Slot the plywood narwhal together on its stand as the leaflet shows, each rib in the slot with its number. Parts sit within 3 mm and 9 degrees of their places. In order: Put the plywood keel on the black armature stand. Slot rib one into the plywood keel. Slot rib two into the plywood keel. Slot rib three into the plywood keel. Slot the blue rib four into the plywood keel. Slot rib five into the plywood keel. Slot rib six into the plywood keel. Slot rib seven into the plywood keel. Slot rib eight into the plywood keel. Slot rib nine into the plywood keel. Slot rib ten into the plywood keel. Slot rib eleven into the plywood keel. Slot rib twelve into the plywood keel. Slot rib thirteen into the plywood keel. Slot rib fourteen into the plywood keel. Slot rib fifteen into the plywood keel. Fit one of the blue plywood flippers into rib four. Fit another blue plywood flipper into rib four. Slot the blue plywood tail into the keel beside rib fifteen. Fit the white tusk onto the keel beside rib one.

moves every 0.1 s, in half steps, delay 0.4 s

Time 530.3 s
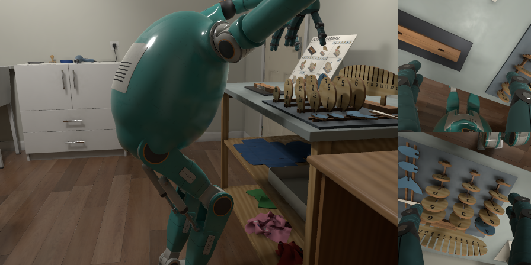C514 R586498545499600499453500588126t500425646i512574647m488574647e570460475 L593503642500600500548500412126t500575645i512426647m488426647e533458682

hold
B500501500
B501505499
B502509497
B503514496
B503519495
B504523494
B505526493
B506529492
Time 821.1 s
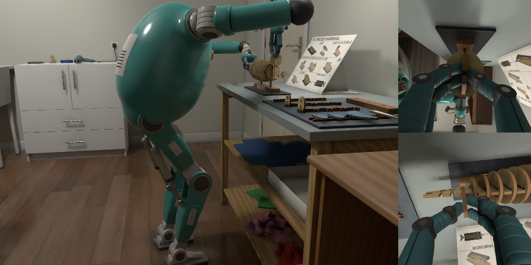C514 R584511643501600507490493599000t500492645i512508646m488509646e587473566 L574529725513546412599499514000t500509645i512492646m488491646e492502774

R499528498
R500518500
R502510499
hold
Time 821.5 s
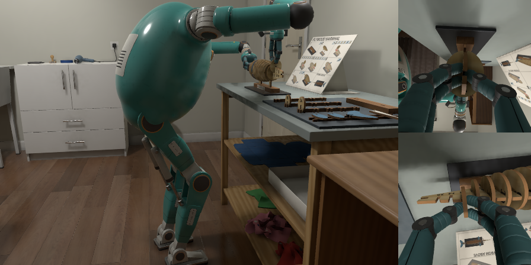C514 R584519643502600508490493599000t500492644i512509646m488509646e586477565 L574529725513546412599499514000t500509645i512491646m488491646e492502774

Rt500519490i500483492m500484492
R500500500500500500500
hold
hold
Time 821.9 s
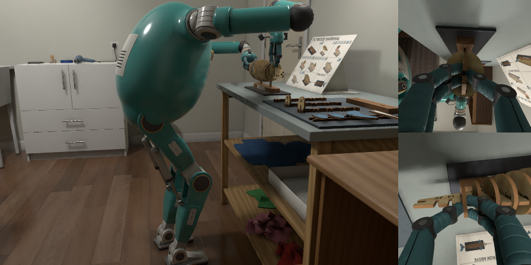C514 R585521643502600508490492599000t500492645i512508646m488509646e586477565 L574529725513546412599499514000t500509645i512491646m488491646e492502774

hold
Rt500517492i500485493m500486494
Rt500507497i500494498m500494498
Rt500499500i500501500m500501500
Rt500498500i500502500m500502500
Rt500498500i500502500m500502500
hold
R500500500t500498500i500501500m500501500
R500482500506498501500t500494500i500504500m500504500
R498460501512494503500t500493500i500504500m500504500
R497464512514492502500t500495500i500504500m500503500
R496484525511494502500
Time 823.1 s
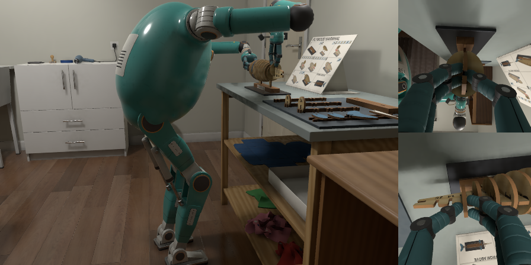C514 R585521643502600508490492599005t500489645i512511647m488512646e586477565 L574529725513546412599499514000t500509645i512491646m488491646e492502774

R498500521
R499508508
R500518500
R502528499t500500501
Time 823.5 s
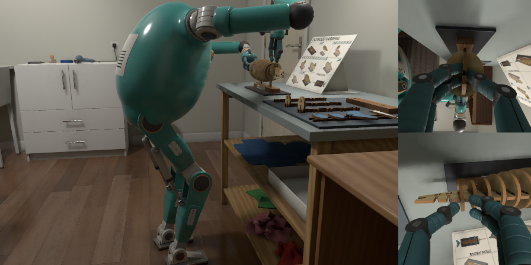C514 R584515644500599515486485598015t500483645i512515647m488515646e586476563 L574529725513546412599499514000t500509645i512491646m488491646e492502774

R502532499
R500528497t500498502
R500520497t500497502
hold
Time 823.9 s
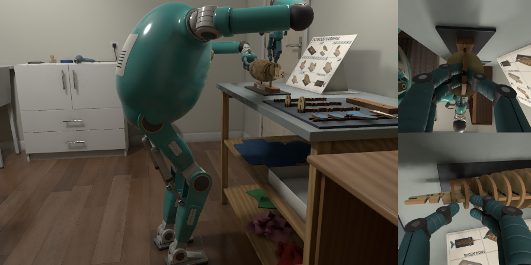C514 R584517646500599517485483597014t500484644i512516647m488516646e586478564 L574529725513546412599499514000t500509645i512492646m488491646e492502774

Rt500493503
Rt500492503
Rt500490504
R499498496501504502500t500489504
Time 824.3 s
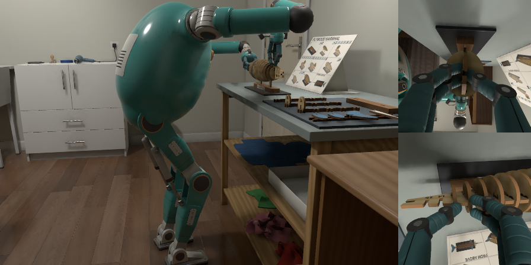C514 R584520646500599517485483597011t500488644i512516647m488516646e586479563 L574529725513546412599499514000t500509645i512491646m488491646e492502774

R500480490500512503500t500488504
R500462473498522501500t500490503
R497454452498532501500t500501500
R496472426498536501500t500505499
R496500406498536501500t500506498
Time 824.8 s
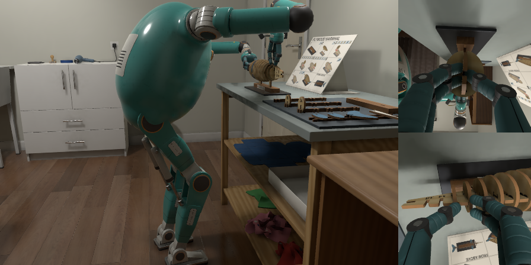C514 R584518645499599517489483598019t500480647i512516647m488516646e586478563 L574529725513546412599499514000t500509645i512491646m488491646e492502774

R496516396498538504500
R496520396498538504500
R496520396497536502500
R497520394497536502500
